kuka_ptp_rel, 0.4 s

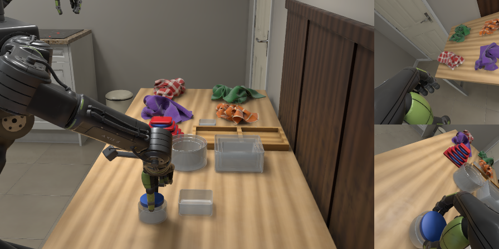R joints 77 115 -110 103 134 -52 -93, 204 -492 56, -2 2 -100, 59 80 0, 55, tips 15 12 124, 24 81 126, 7 82 125, -10 42 56, -22 42 51. L joints 118 75 -69 107 91 -102 32, 397 370 447, 0 0 -100, -100 0 0, 55, tips 15 -12 124, 21 -82 126, 4 -82 125, -12 -83 122, -27 -84 109. Torso joints 429. Base. Camera -258 -1211 591, 58 72 -37, 78 -63 0

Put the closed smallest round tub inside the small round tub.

R: GRIP(53.6)
R: SET_thumb({thumb_x -0.5, thumb_y -12.6, thumb_z 0.9})
R: SET_index({index_x 0.8, index_y 7.6, index_z 0.3})
R: SET_middle({middle_x 0.0, middle_y 6.7, middle_z 0.9})
R: SET_ring({ring_x 0.2, ring_y -1.1, ring_z 0.1})
